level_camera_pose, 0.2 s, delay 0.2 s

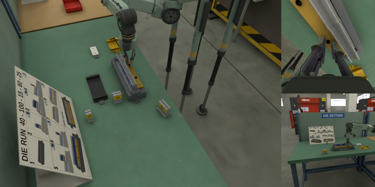R -60 750 888, 0 100 0, -97 0 23, 15. Base. Camera 824, 0 75 66, 100 0 0
R485688472500600500403500523015 B500500500

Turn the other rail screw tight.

R485689472
